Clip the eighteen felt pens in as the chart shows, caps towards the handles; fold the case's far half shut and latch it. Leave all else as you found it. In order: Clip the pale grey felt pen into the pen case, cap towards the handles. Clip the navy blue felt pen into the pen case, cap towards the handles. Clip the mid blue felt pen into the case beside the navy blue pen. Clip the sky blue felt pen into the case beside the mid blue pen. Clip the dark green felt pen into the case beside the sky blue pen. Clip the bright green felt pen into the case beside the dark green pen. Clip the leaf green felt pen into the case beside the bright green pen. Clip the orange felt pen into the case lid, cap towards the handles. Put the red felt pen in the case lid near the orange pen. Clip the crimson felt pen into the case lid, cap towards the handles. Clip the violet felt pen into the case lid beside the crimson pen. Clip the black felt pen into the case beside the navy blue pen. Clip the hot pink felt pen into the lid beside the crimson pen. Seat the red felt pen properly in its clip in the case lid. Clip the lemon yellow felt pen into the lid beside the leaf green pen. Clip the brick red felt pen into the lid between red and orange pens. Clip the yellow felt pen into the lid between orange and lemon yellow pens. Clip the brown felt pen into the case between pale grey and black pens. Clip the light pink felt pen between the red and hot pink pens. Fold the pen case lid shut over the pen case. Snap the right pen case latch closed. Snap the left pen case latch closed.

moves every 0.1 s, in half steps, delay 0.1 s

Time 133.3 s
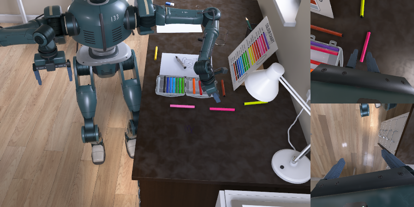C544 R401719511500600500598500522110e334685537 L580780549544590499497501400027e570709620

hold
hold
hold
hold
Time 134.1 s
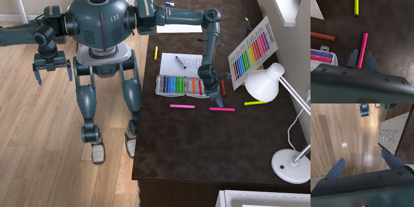C544 R401719511500600500598500522110e334685537 L584788548543590498495500400027e569710617

L508536497
L503518497
L500508500
hold
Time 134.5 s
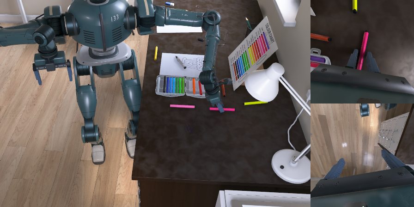C544 R401719511500600500598500522110e334685537 L585793547544590498495500400027e569710615

hold
L499500502500500500480
hold
L500500500
hold
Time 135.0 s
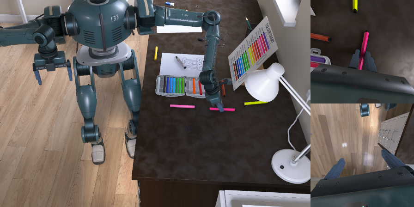C544 R401719511500600500598500522110e334685537 L585793547544590498495500400012e569710615

L500496500
L497478503500498500500
L489458506500492500500
L465442518500476500500
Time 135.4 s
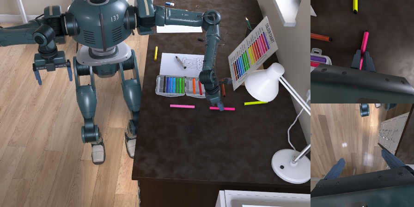C544 R401719511500600500598500522110e334685537 L584788548544590499497500400011e569709617

L441438532500460500500
L422450544500450500500
L411466548500442500500
L404478549502438501500
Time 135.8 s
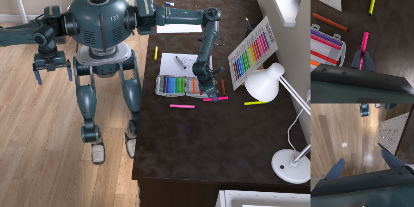C544 R401719511500600500598500522110e334685537 L568778556542590513531499405011e569708617

L402484551502436501500
L401488552502436501500
L401490552501438503500
L399492552499438502500e499496480
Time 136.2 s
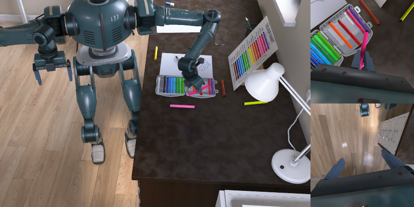C544 R401719511500600500598500522110e334685537 L551775566533590528566499425011e569709613

L397494551499436502500
L398498549501436503500
L401504548501438503500
L409508543502444501500
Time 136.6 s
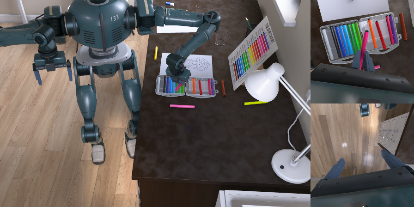C544 R401719511500600500598500522110e334685537 L527774578515590540594499466011e569709610

L420512537502450501500
L442518526499464502500
L465522516499478502500
L484516508
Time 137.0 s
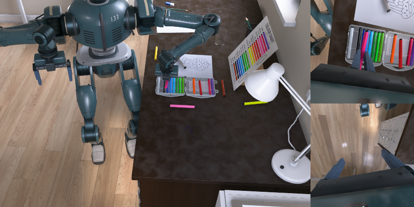C544 R401719511500600500598500522110e334685537 L515777584504590543600499493011e568711608

L495506502500496500500
hold
hold
L500516515
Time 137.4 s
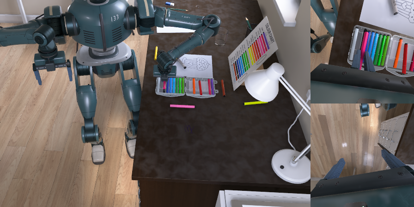C544 R401719511500600500598500522110e334685537 L514778584503590543600499494011e568711607

L501534529501500503500
L502540531
L502536522
L502530512
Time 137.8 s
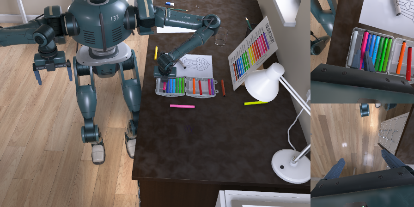C544 R401719511500600500598500522110e334685537 L514785590502590543600501494011e569713611

L500522504
L500518500
L500516500
L500514500
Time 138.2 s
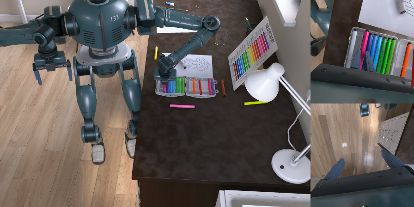C544 R401719511500600500598500522110e334685537 L514789590502590544600500494012e569714610

hold
hold
L500500500
L502490501
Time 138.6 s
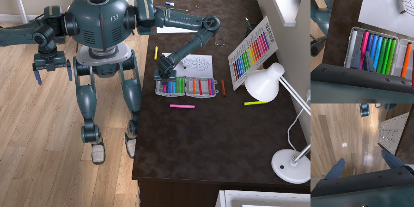C544 R401719511500600500598500522110e334685537 L514788590502590543600500494011e569715610

L509480499
L518476499
L534484497
L548494498
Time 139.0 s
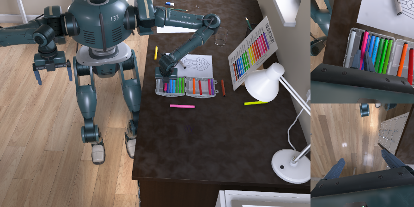C544 R401719511500600500598500522110e334685537 L517785590502590543600501495011e569712615

L562500497
L571500496
L575500496
L575500496
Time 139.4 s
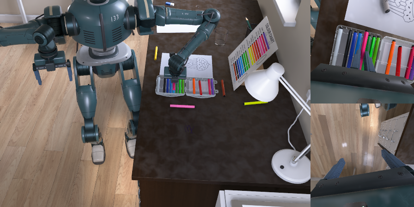C544 R401719511500600500598500522110e334685537 L530785589501590543600501495011e569710625

L574500498
L574500498499500497500
L575500496
L573500495
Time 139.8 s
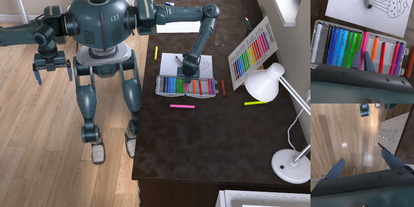C544 R401719511500600500598500522110e334685537 L546785588501590543600501495011e569709632

L566500497
L557502497
L539508499
L524514499
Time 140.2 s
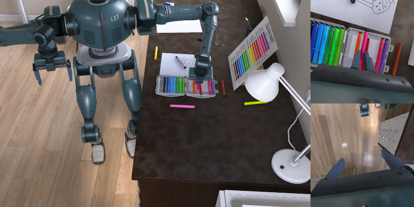C544 R401719511500600500598500522110e334685537 L560785588502590543600501495011e569708633

L511518500
L503518499
L500518500
L500520500
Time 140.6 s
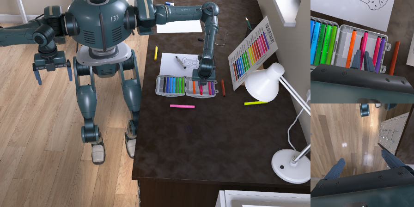C544 R401719511500600500598500522110e334685537 L562788587502590543600500495012e569709632

L500520500
hold
hold
hold
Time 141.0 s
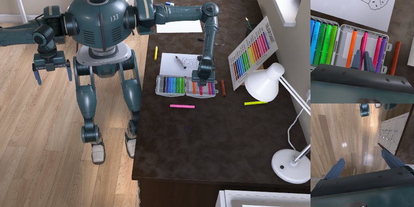C544 R401719511500600500598500522110e334685537 L562788587502590544600500495011e569709631

L502508501
L504500502
L508494501
L515488500
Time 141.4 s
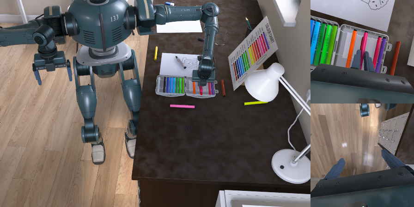C544 R401719511500600500598500522110e334685537 L562788588502590543600501495011e569709632

L529490497
L540496497
L533504498
L518510499
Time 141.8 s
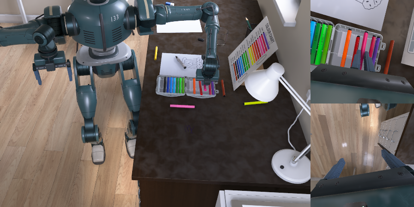C544 R401719511500600500598500522110e334685537 L569787587501590543600501495011e569708633

L506510500
L502508501
hold
hold
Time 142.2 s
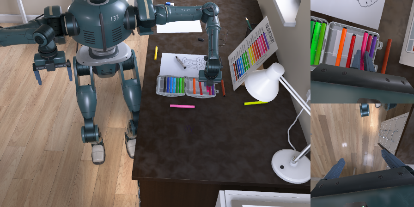C544 R401719511500600500598500522110e334685537 L570788587502590543600501495011e569709632

hold
L500502500500500500512
hold
hold
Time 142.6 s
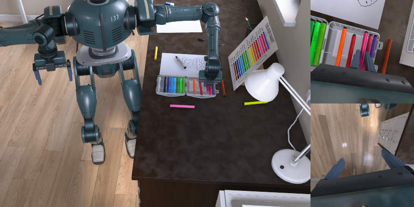C544 R401719511500600500598500522110e334685537 L570789587502590543600501495023e569709632

hold
L500496500
L500488500
L495482496498500499500
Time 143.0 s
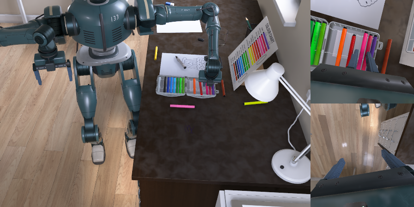C544 R401719511500600500598500522110e334685537 L570787587502590543600500495023e569709632

L487480488494500500500
L477486482491502501500
L469494475487502501500
L466504471484502502500
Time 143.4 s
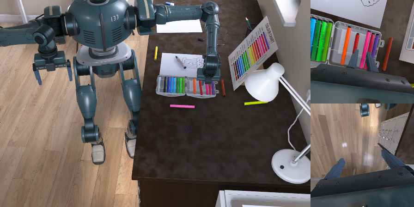C544 R401719511500600500598500522110e334685537 L566785583502593537600500494023e568708634

L468512474484502502500
L477518482488502502500
L490522492
L497522497
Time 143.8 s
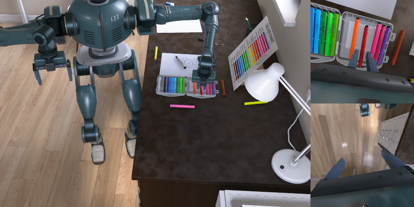C544 R401719511500600500598500522110e334685537 L561789579502596529600501493023e569708633

L498516499
L500508500
hold
hold
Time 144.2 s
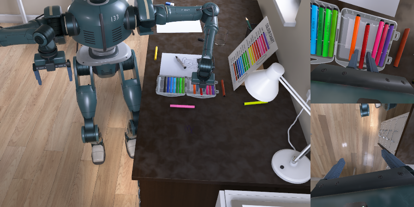C544 R401719511500600500598500522110e334685537 L561790579501596529600501493023e569709632

hold
L502500501500500500484
L504500500
hold
hold
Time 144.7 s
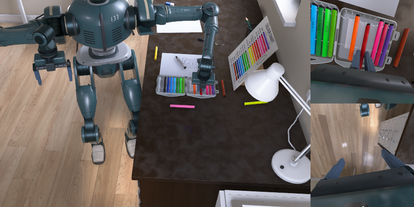C544 R401719511500600500598500522110e334685537 L561790579501596529600501493012e569709632

L498492499507500499500
L498484499513500499500
L500480504513500499500
L502482512512500498500
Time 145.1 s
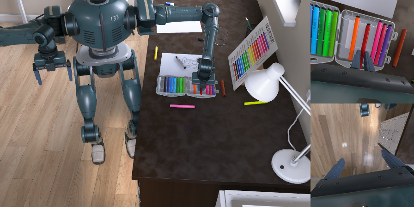C544 R401719511500600500598500522110e334685537 L561788579502594535600501493012e569709629

L502488516512500498500
L501496513511500500500
L501500509
hold
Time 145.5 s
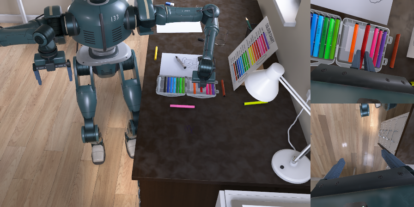C544 R401719511500600500598500522110e334685537 L561786582503591542600501493012e569709629

hold
hold
L500506500501498498500
L501512503503496499500
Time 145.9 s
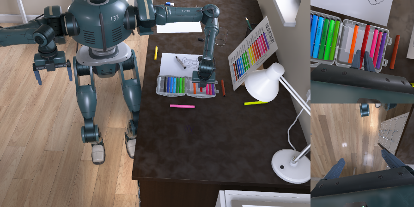C544 R401719511500600500598500522110e334685537 L561786582503591542600500493012e569710629

L501514503
L500512500
L500508500
L500504500
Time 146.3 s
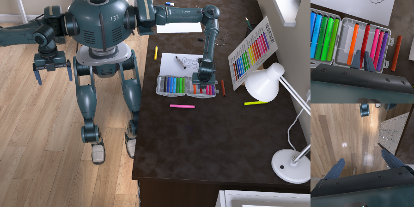C544 R401719511500600500598500522110e334685537 L561789583502590543600500495012e569710628

L500502500
hold
hold
L500500500500500500515
hold
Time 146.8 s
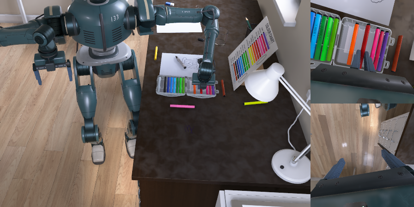C544 R401719511500600500598500522110e334685537 L561789583502590543600500495019e569710627

hold
hold
L500496500
L503478499498496499500
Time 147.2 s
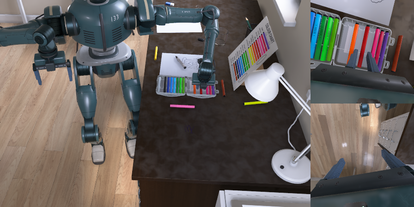C544 R401719511500600500598500522110e334685537 L561789583502590543600500494027e569710628

L510458496496490500500
L531448487489474500500
L553448476484456498500
L566464471480446496500
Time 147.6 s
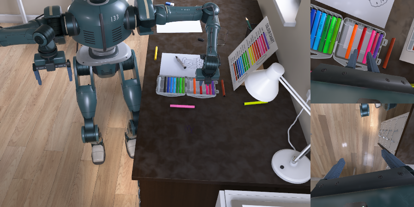C544 R401719511500600500598500522110e334685537 L568779580495593536599500514027e569708632

L571482469479444494500
L574492467478442491500
L576494468479442489500
L575496470482442486500
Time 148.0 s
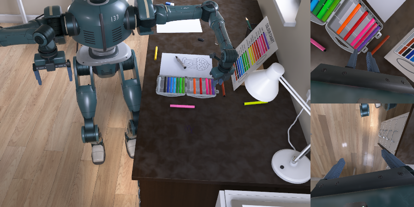C544 R401719511500600500598500522110e334685537 L583776573489598517584500554027e568707634

L577500471483442484500
L577502471483442482500
L579502472486442481500
L579502470489442478500
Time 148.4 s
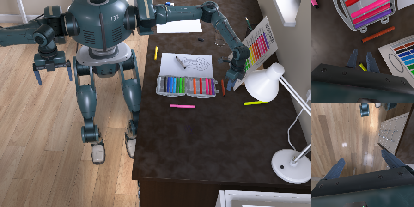C544 R401719511500600500598500522110e334685537 L600776567497600502554500584027e569708631

L580504472490444477500
L580508474492444477500
L579510476494444478500
L569514479496448479500e503506450
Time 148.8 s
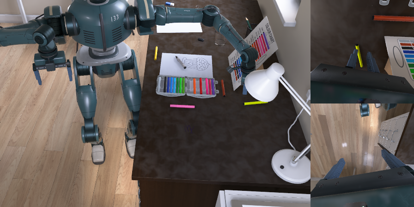C544 R401719511500600500598500522110e334685537 L617778561513599498514500599027e569710623

L561518484499456480500e501502449
L544520488502468486500e498506452
L530520491502480490500
L514514497500490494500
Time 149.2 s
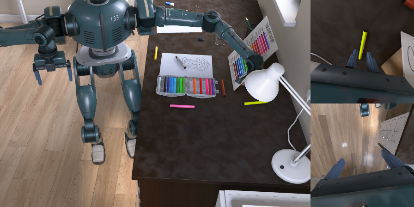C544 R401719511500600500598500522110e334685537 L627782558523597503488500599027e569711613

L504506500
hold
hold
L497518501
L495534502
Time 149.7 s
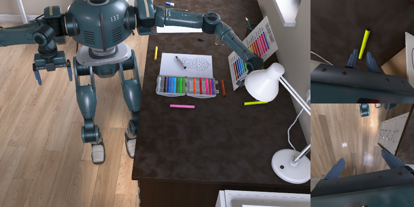C544 R401719511500600500598500522110e334685537 L628783558524597503487500599027e569712613

L495544502
L495544502
L497532503
L498518499
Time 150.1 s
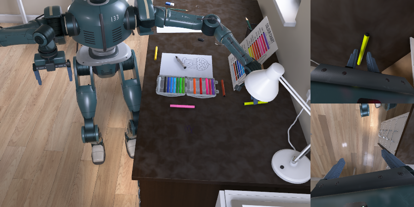C544 R401719511500600500598500522110e334685537 L626792558524597503487500599027e569714611

hold
L500502500
hold
hold
